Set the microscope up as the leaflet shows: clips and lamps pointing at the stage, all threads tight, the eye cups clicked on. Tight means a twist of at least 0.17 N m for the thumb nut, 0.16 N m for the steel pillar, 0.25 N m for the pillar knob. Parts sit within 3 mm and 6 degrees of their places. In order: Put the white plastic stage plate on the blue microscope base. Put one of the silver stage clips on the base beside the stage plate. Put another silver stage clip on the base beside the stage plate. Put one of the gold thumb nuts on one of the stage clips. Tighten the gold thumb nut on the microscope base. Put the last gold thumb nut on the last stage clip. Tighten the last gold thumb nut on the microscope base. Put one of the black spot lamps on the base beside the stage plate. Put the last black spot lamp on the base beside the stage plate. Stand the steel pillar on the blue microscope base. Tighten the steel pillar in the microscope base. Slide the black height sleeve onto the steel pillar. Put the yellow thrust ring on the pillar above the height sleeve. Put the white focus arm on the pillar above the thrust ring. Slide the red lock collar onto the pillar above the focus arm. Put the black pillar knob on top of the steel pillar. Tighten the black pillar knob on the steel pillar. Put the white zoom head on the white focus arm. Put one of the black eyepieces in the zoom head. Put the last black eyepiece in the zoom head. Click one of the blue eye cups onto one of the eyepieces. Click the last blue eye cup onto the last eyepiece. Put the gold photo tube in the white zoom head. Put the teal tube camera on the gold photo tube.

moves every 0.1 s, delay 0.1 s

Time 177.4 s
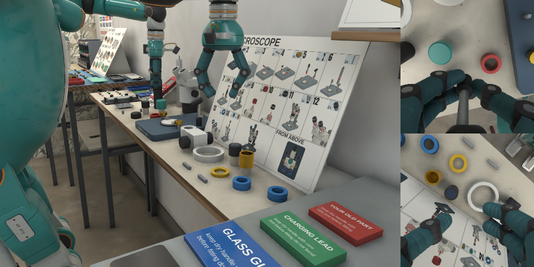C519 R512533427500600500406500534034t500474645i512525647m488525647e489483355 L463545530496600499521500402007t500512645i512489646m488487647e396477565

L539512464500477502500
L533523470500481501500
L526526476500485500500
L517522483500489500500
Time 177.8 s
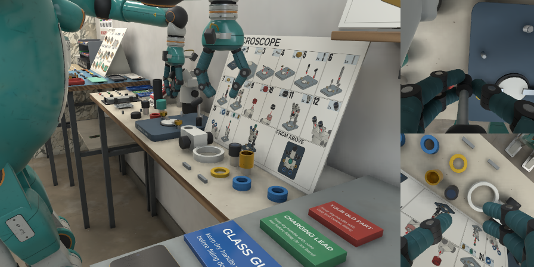C519 R512533427500600500406500534034t500474645i512525647m488525647e489483355 L479552516494600497551501414007t500512645i512489646m488487647e414482551

L511514490500493500500
L505507495
L501502499500499499500
hold
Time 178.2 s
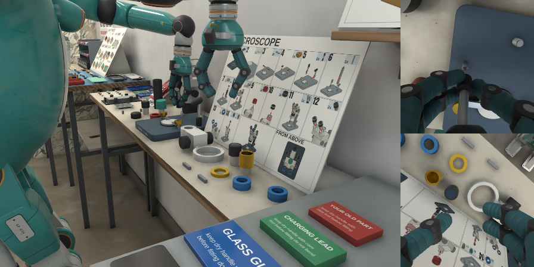C519 R512533427500600500406500534034t500474645i512525647m488525647e489483355 L483557512494600496559501419007t500512645i512489646m488487647e420486544

hold
L504504503501500499500
L507508505501501498500
L505508503
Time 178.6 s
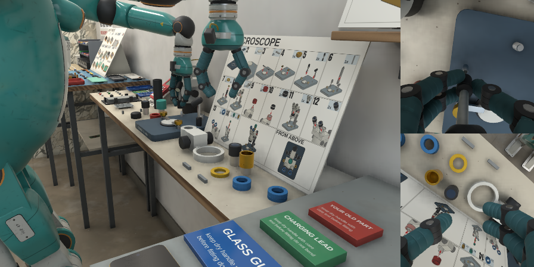C519 R512533427500600500406500534034t500474645i512525647m488525647e489483355 L484558513495600497559501419007t500512645i512489646m488487647e419487544

L502506501
L500505501
L499505500
L500504500
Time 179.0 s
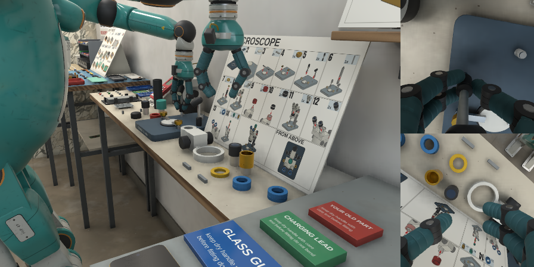C519 R512533427500600500406500534034t500474645i512525647m488525647e489483355 L485561513496600497559500419007t500512645i512489646m488487647e420488543

L500504500
hold
hold
hold
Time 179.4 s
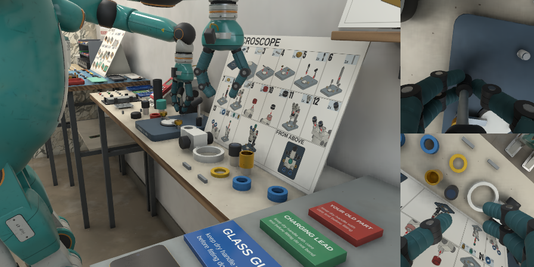C519 R512533427500600500406500534034t500474645i512525647m488525647e489483355 L485563513496600497559500419007t500512645i512489646m488487647e420489543

L500503500
L500506500
L500507500
L500506500
L500504500
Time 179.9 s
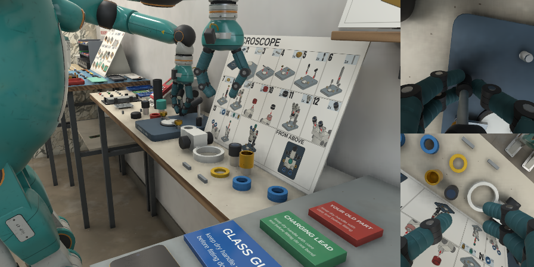C519 R512533427500600500406500534034t500474645i512525647m488525647e489483355 L485565513496600497559500419007t500512645i512489646m488487647e420490542

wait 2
L500501500
L500500500t500492497i500504499m500508497
Lt500497499i500501500m500503499
Lt500501500i500499500m500499500
Lt500502500i500498500m500498500
Lt500503500i500497500m500497500
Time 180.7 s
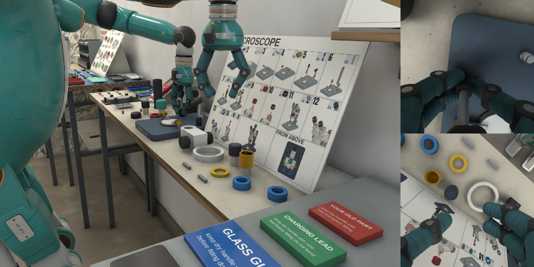C519 R512533427500600500406500534034t500474645i512525647m488525647e489483355 L485565513496600497559500419009t500513646i512488646m488486647e420490542

Lt500504500i500496500m500496500
Lt500512500i500486500m500488500
Lt500518500i500481500m500483499
Lt500515500i500484500m500486499
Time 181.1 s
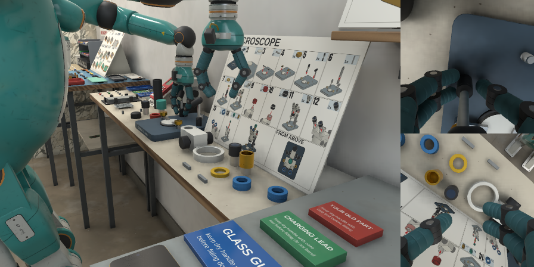C519 R512533427500600500406500534034t500474645i512525647m488525647e489483355 L485565513496600497559500419024t500521646i512480646m488479647e420490542

Li500491500
Lm500497500
hold
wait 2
L500491500
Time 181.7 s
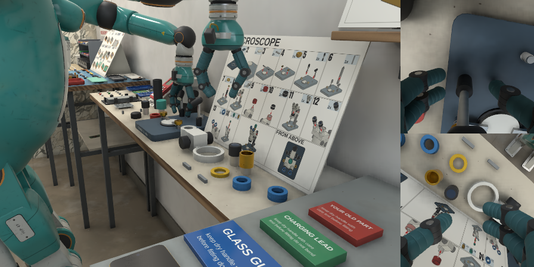C519 R512533427500600500406500534034t500474645i512525647m488525647e489483355 L485565513496600497559500419048t500533646i512468647m488468646e420490542

L500480500
L500468500
L501460501501499500500t500498500i500502500m500503500
L500457502501497500500t500496500i500503500m500502500
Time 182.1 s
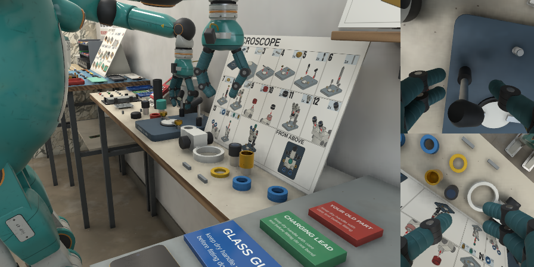C519 R512533427500600500406500534034t500474645i512525647m488525647e489483355 L485557513496600497558500419048t500533646i512468647m488468646e420486544

L500456504500493500500t500498500i500502500m500502500
L499458511500479501500t500496499i500503500m500503500
L498461520500463501500t500500499i500501500m500501500
L498462524501454500500t500501500
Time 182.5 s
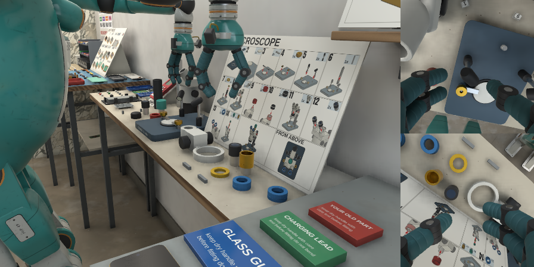C519 R512533427500600500406500534034t500474645i512525647m488525647e489483355 L485538515497600498571501429043t500530646i512470647m488470646e419476548

L498464525501451500500i500499500
L497467526501450500500
L497472526501450500500
L497481527501450501500
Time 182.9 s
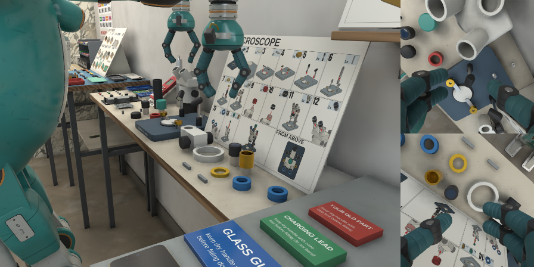C519 R512533427500600500406500534034t500474645i512525647m488525647e489483355 L483522526500600497600500495043t500531645i512471647m488471646e413468554

L498489528501450501500
L497495528501451500500
L496499529501450500500
L496502529501450501500
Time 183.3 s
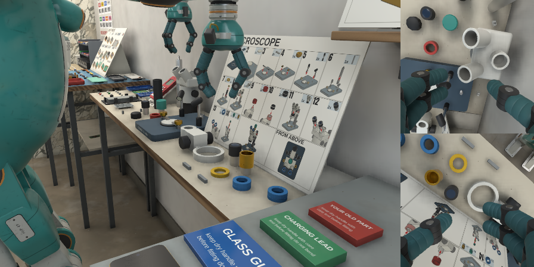C519 R512533427500600500406500534034t500474645i512525647m488525647e489483355 L482516539501600498576500565044t500531645i512470647m488471646e409464557

L497502529501450501500
L497502529501450501500
L497502529500450500500
L497501529500450500500
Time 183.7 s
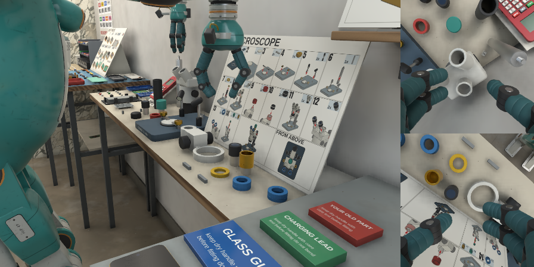C519 R512533427500600500406500534034t500474645i512525647m488525647e489483355 L480516552501600500509500600044t500531645i512470647m488471646e406464560

L497501528500451501500
L497502526501454501500
L497502524501459501500
L498501518500470500500
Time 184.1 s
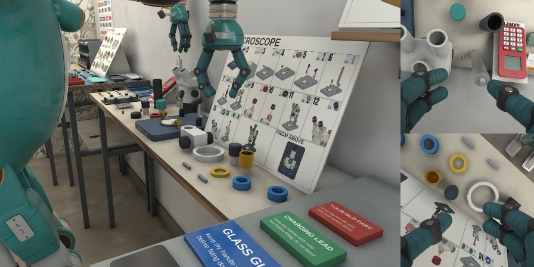C519 R512533427500600500406500534034t500474645i512525647m488525647e489483355 L479517564500600500439500579044t500531645i512470647m488471646e404464561

L499500511500481500500
L499500505500491500500
hold
hold
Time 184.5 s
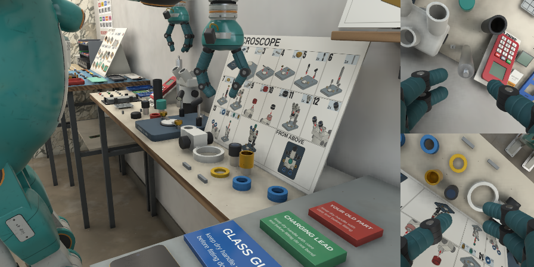C519 R512533427500600500406500534034t500474645i512525647m488525647e489483355 L478517569500600499417500555044t500531645i512470647m488471646e404464561

L500507498
L499514497501500500500
L499522498
L499526499
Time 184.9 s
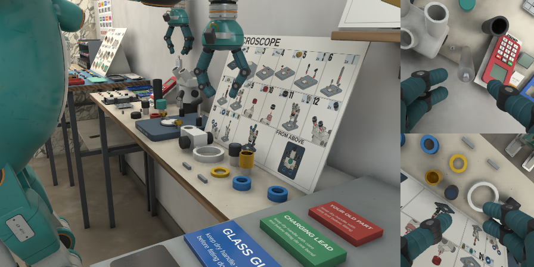C519 R512533427500600500406500534034t500474645i512525647m488525647e489483355 L478520569500600500417500555044t500531645i512470647m488471646e404466561

L499529499
L500529500
L500526500
L500521499
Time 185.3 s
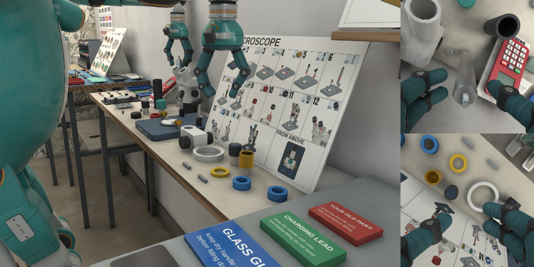C519 R512533427500600500406500534034t500474645i512525647m488525647e489483355 L478533569500600500417500555044t500531645i512470647m488471646e403472562

L500515500
L500509500
L500505500
hold
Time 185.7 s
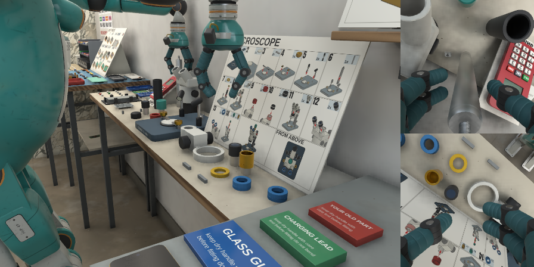C519 R512533427500600500406500534034t500474645i512525647m488525647e489483355 L478540569500600500417500555044t500531645i512470647m488471646e404475561

L500500500
Lt500496500i500504500m500504500
Lt500495500i500505500m500505500
Lt500495500i500505500
Lt500495500i500505500m500505500
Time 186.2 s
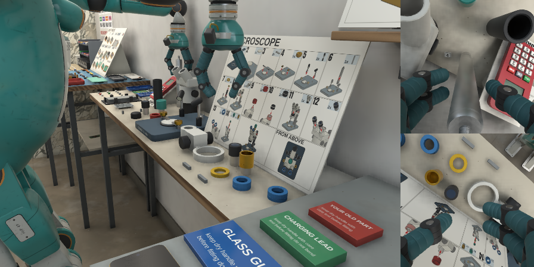C519 R512533427500600500406500534034t500474645i512525647m488525647e489483355 L478540569500600500417500555038t500528645i512473647m488473646e404475561

Lt500495500i500505500m500505500
Lt500495500i500505500
Lt500495500i500505500m500505500
Lt500495500i500505500m500505500
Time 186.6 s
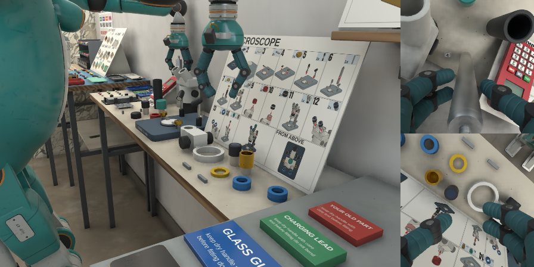C519 R512533427500600500406500534034t500474645i512525647m488525647e489483355 L478540569500600500417500555027t500522645i512479647m488478646e404475561

Lt500495500i500505500
Lt500495500i500505500m500505500
Lt500501500i500505500m500499500
Lt500499500i500501500m500501500
